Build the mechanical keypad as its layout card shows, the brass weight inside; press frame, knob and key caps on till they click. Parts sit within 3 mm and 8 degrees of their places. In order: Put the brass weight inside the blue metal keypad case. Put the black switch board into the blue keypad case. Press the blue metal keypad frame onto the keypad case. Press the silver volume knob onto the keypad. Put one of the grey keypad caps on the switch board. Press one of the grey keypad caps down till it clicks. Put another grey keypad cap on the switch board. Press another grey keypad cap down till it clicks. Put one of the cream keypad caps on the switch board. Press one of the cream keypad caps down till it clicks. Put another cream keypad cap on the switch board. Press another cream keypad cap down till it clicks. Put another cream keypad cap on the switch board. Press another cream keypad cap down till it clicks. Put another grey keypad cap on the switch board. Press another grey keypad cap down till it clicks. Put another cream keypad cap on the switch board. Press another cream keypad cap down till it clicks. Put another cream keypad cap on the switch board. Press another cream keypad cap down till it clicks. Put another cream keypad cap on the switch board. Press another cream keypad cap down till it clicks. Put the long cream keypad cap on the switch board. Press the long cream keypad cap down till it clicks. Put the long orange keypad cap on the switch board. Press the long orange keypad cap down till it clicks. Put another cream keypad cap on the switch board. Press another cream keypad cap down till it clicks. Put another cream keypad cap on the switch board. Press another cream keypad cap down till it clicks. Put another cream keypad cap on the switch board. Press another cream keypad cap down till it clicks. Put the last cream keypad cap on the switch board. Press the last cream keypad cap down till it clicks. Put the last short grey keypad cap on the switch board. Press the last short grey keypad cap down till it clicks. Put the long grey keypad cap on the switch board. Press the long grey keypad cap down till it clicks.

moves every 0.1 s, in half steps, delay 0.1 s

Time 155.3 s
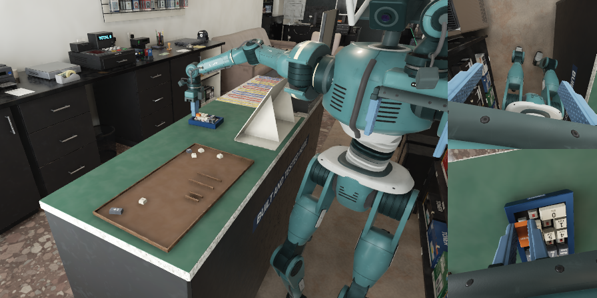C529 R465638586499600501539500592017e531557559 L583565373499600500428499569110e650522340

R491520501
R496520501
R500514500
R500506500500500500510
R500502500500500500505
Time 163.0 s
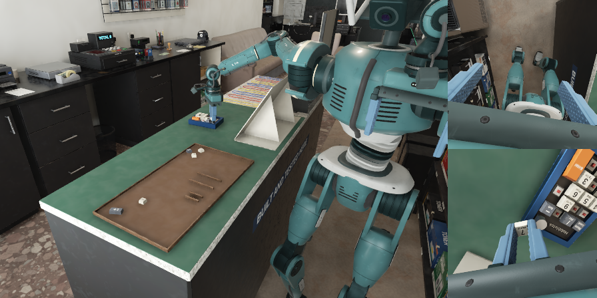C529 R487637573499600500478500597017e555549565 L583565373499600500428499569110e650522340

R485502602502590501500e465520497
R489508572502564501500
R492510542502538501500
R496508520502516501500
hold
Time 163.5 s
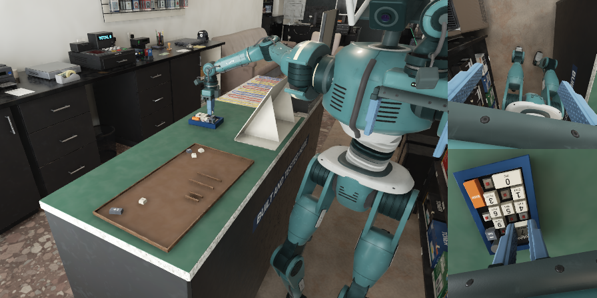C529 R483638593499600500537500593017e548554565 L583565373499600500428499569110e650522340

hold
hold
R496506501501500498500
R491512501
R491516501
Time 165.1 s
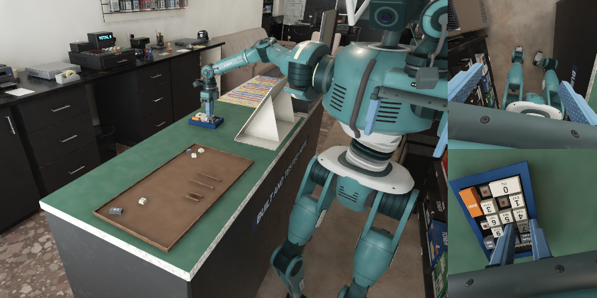C529 R482640594500600501538499593022e545555564 L583565373499600500428499569110e650522340

hold
R500500500500500500485
hold
hold
hold
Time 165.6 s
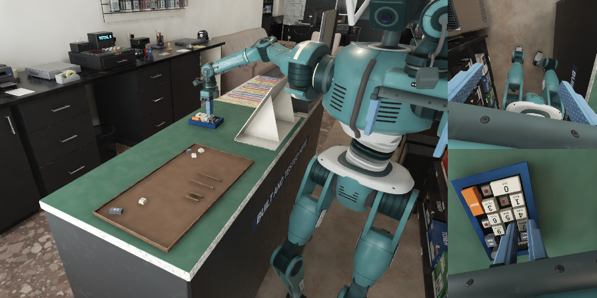C529 R482639594500600501538499593010e545555564 L583565373499600500428499569110e650522340

R500502500
R500508500
R500514500
R500518500
R500520500
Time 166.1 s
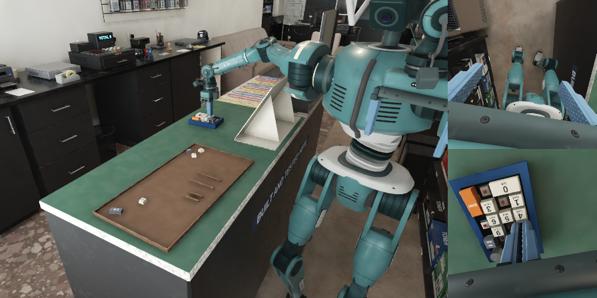C529 R482641594500600501538500592004e545556564 L583565373499600500428499569110e650522340

R500520500
hold
hold
R500506500
R497490495498498499500
R490478465498492499500e512484502
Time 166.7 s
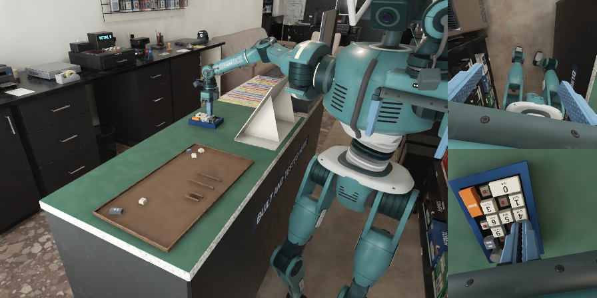C529 R482641594499600501538499592004e545555564 L584565373499600500428499569110e650522340

R481470430500482500500e508474501
R473478396500472500500e503474499
R467492377500466500500e491484497
R462500367500464500500
R462502365500464500520
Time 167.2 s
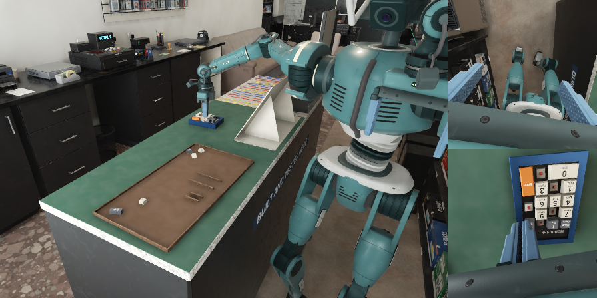C529 R477636574499600500520500598004e546550564 L583565373499600500428499569110e650522340

R463502363500466500500e454500487
R463500363500466500500e449506483
R462502365498464499500e438508477
R464502366498464499500e435514474
R462502365500464500500e430520469
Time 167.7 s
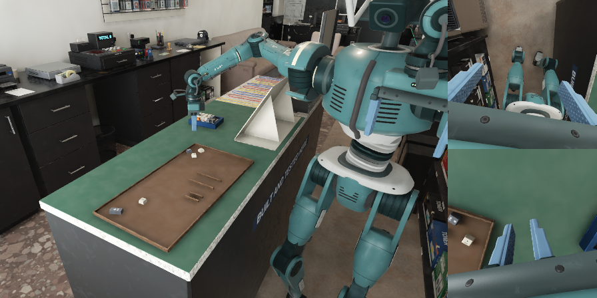C529 R467636535500600500485500599024e529551558 L583565373499600500428499569110e650522340

R464504366500464500500
R464504366500464500500
R464504366500466500500
R462504365498466499500
R462504365498464499500
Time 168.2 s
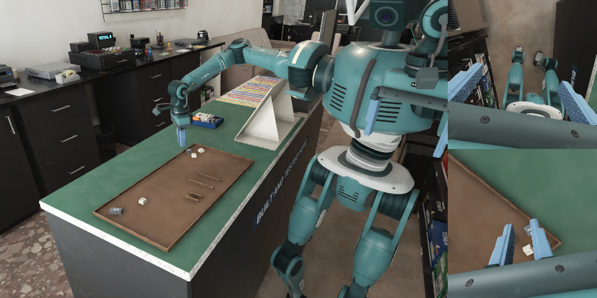C529 R458637503499600500457499590024e513555548 L583565373499600500428499569110e650522340

R462504365499464502500
R465504364499464502500
R465504364500464500500e436522395
R464506366500464500500e442518384
R462508365499466502500
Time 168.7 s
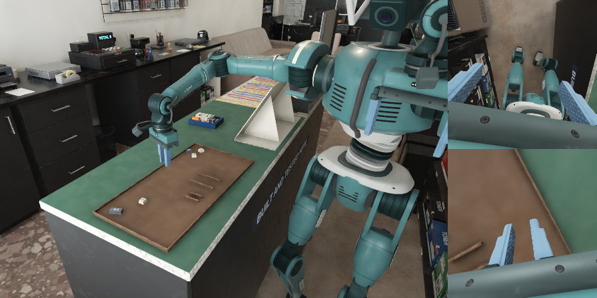C529 R449638467500600500430500572024e494562524 L583565373499600500428499569110e650522340

R466510369499466502500
R469512378500468500500
R472514394500472500500
R480518428497480501500
R488518460497490501500
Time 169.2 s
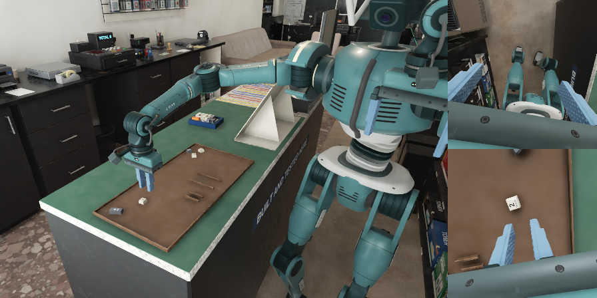C529 R440641432500600500411500546024e486568488 L583565373499600500428499569110e650522340

R494512487
hold
hold
hold
R501510503500496500500
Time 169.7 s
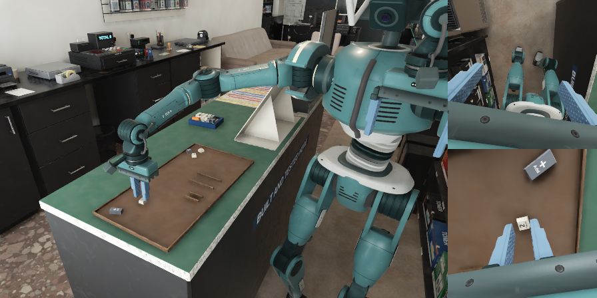C529 R439643429499600499410500544024e486569486 L583565373499600500428499569110e650522340

R501520504500492500500
R501526504
R499522502
R501514498
R501508498
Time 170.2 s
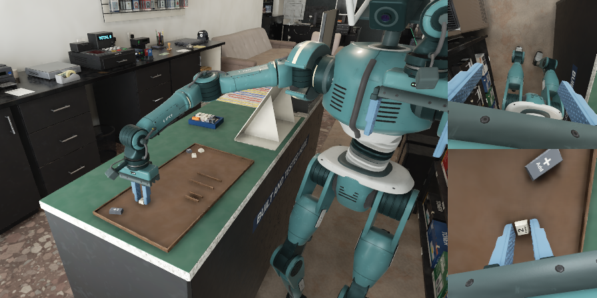C529 R439648430499600499409500541024e486571485 L583565373499600500428499569110e650522340

R500504500
R499502502500500500484
hold
hold
hold
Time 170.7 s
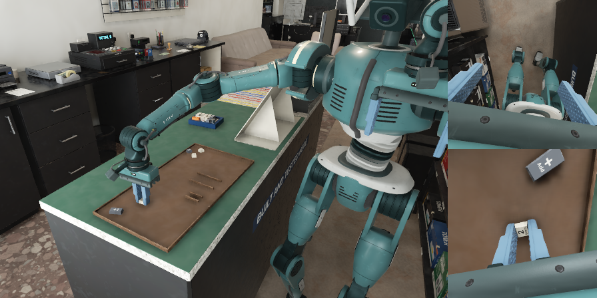C529 R439648430499600499409500541017e486572485 L583565373499600500428499569110e650522340

R500500500
R500488500
R502474507
R515464537
R531464571
R543474605
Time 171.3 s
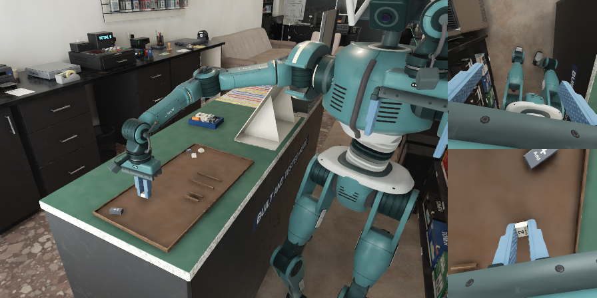C529 R441643434499600499409499541017e486569490 L583565373499600500428499569110e650522340

R548482621
R550488628503498499500
R550492630
R546494633
R544494635
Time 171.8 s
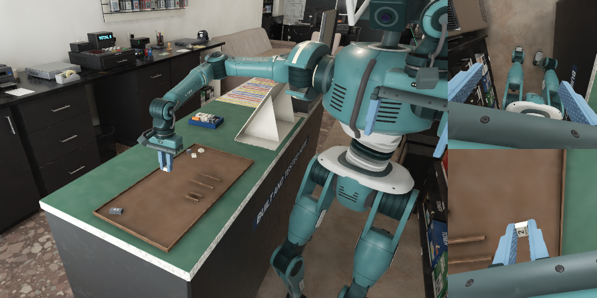C529 R453639466498600500408499540017e493563523 L583565373499600500428499569110e650522340

R541494636
R540494635
R536496634e580472577
R533496635e583476567
R529496636501498498500e580480556
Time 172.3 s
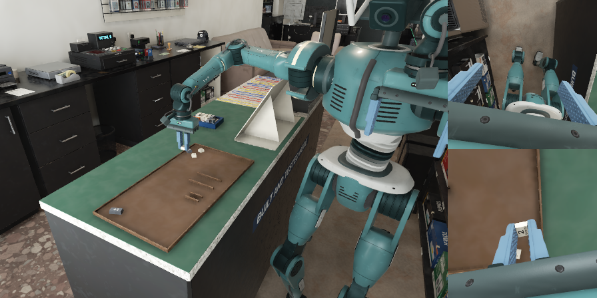C529 R463637501499600500408499540017e513555548 L583565373499600500428499569110e650522340

R527496635e579478547
R524498637e572480537
R522498636e570486531
R520498637
R515498638
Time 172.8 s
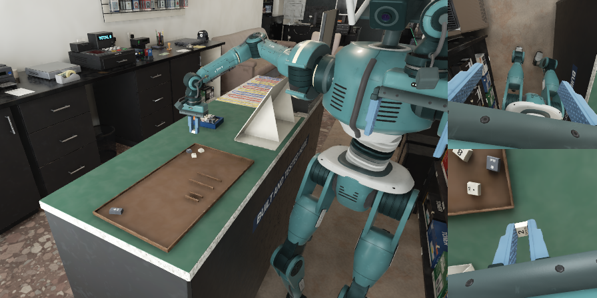C529 R470636541499600500408499539017e536550561 L583565373499600500428499569110e650521340

R513498639500498500500
R510498636e525508508
R507500637e515520505
R503500636e496524501
R501502625e480524496
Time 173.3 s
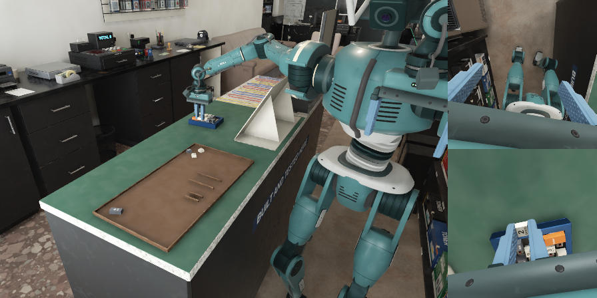C529 R472636577499600500408499539017e541553563 L583565373499600500428499569110e650522340

R500504608e473528493
R498508575
R498508544
R498506518
hold
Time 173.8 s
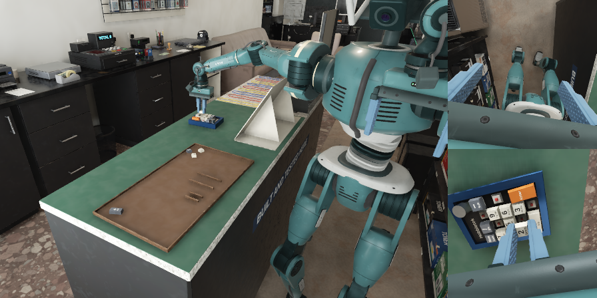C529 R472638595499600501408499539017e536558561 L583565373499600500428499569110e650522340

hold
hold
R498504493
R497508491
R497512491
R496512492
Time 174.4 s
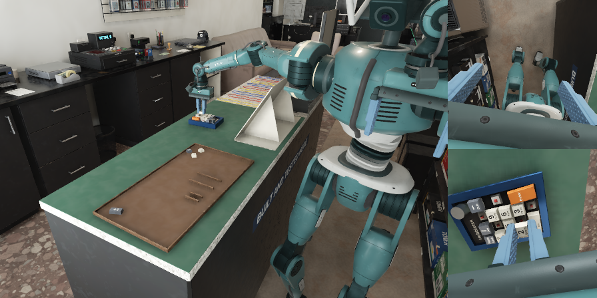C529 R472639594499600501408499538017e535558561 L583565373499600500428499569110e650522340

R497508497
R500504500500500500510
R500502500500500500505
hold
hold
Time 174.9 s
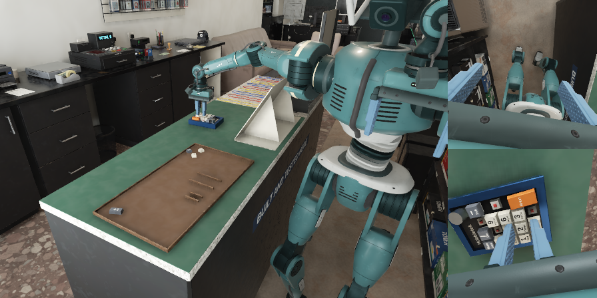C529 R471640593499600501408499538022e534559561 L583565373499600500428499569110e650522340

R500500500
R500496500
R500492500
R502492501
hold
hold
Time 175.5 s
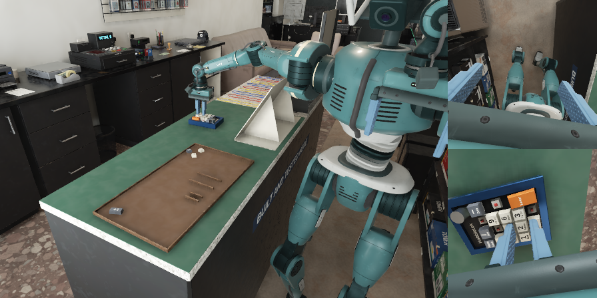C529 R471639593499600501408499538022e535558561 L583565373499600500428499569110e650522340

hold
R498500499500500500485
hold
hold
hold
hold
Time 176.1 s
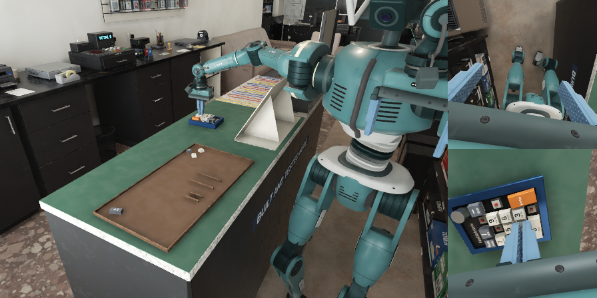C529 R471639593499600501408499538004e535558561 L583565373499600500428499569110e650522340

hold
R500504500
R500512500
R500516500
R502518501
R502520501
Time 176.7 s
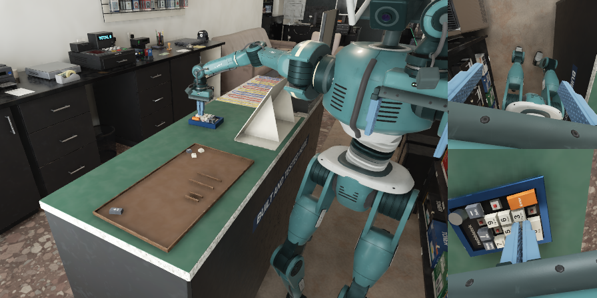C529 R471640593499600501408498539004e534559561 L584565373499600500428499569110e650522340

hold
hold
R502506501
R502494494499498497500
R502480469498494499500
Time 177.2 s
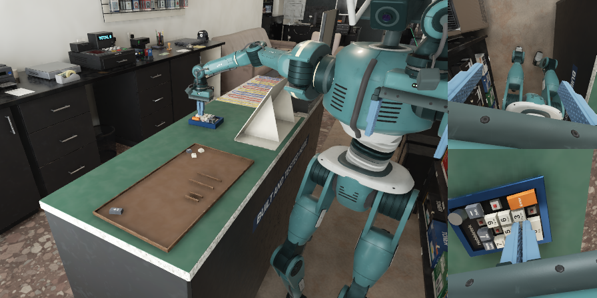C529 R471640593499600501408499538004e534559561 L583565373499600500428499569110e650522340

R502468437500488500520
R500476403500480500500e530470510
R498492379500476500500e525476506
R497502368500474500500e512480502
R500504367498474499500e494488498
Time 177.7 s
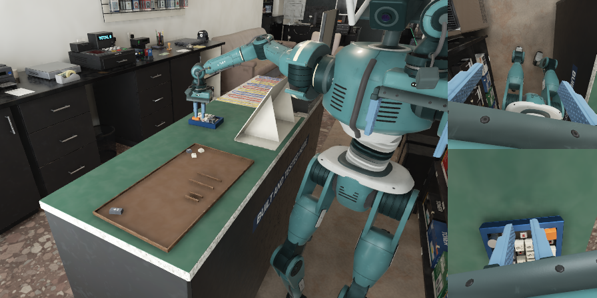C529 R471636571499600501403499524024e541552563 L583565373499600500428500569110e650522340

R500504365498474499500e485492495
R498506365498474499500e475494492
R498508367500474500500e464500488
R498508367500474500500e453506482
R498510365498474499500e444508477
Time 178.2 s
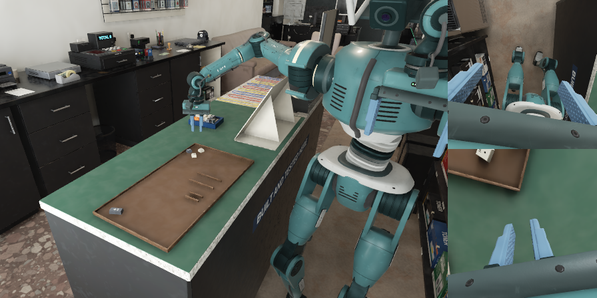C529 R471637536499600500400499500024e536550561 L583565373499600500428499569110e650522340

R499512369498476499500e441514474
R499514382498478499500e442514472
R500518399500480500500e443518468
R499520432500486500500
R500520462
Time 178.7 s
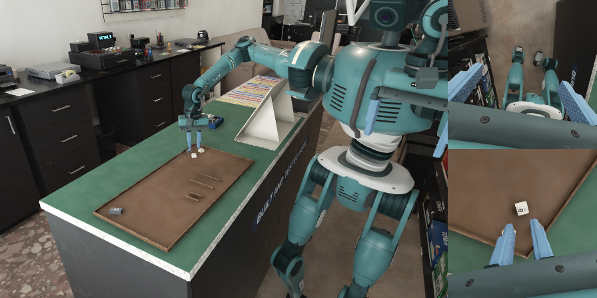C529 R472641505499600500402499480024e521553554 L583565373499600500428499569110e650522340

R500512487
hold
hold
R499510502500498500500
R499520502
R499524502
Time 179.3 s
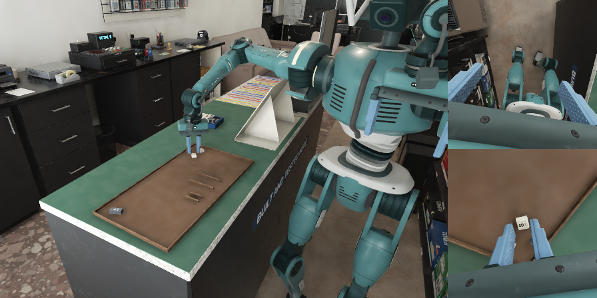C529 R472644502499600500402499478024e518554552 L583565373499600500428499569110e650522340

R500520500
R500514500
R500508500
hold
R500502500500500500485
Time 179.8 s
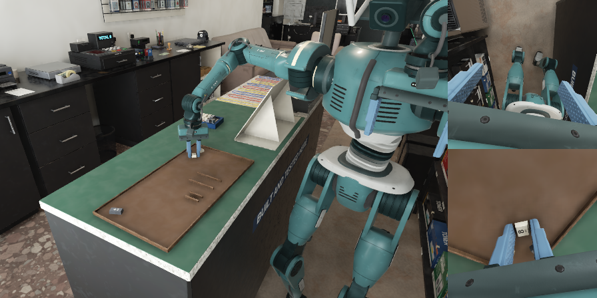C529 R472648502500600500402499478024e516555550 L583565373499600500428499569110e650522340

hold
hold
hold
R500500500
R500486500
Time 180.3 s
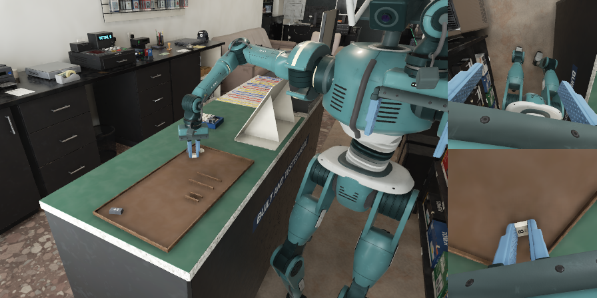C529 R472648502499600500402499478017e516555550 L583565373499600500428499569110e650522340

R499470508500502500500
R505460544500510500500
R510460585498518499500e566482541
R515470621498522499500e580482543
R517480638500526500500e582482538
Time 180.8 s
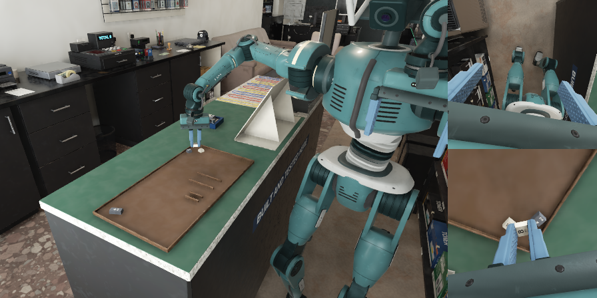C529 R473640514500600499401499487017e524552556 L583565373499600500428499569110e650522340

R517486647502528501500e577484530
R517490647500530500500e566488522
R517492647500530500500e554494516
R517494647503528499500e541502511
R517494645503528499500
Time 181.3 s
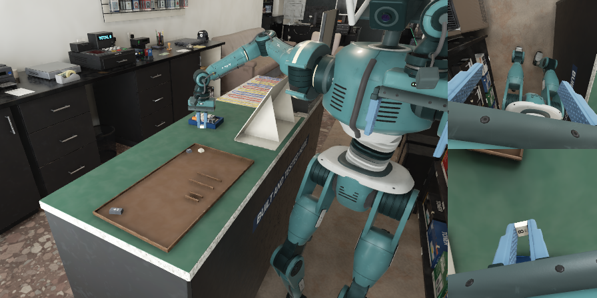C529 R477637553499600499401499513017e543549563 L583565373499600500428499569110e650522340

R516496642500528500500
R517498634500528500500
R514502618502524501500e497522501
R508506585502516501500e494526500
R505510550502510501500e492518499
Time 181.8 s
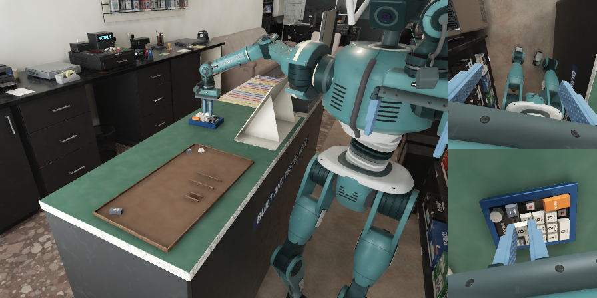C529 R481637587500600500406500535017e547552564 L583565373499600500428499569110e650522340

R501508522
hold
hold
hold
R498502493
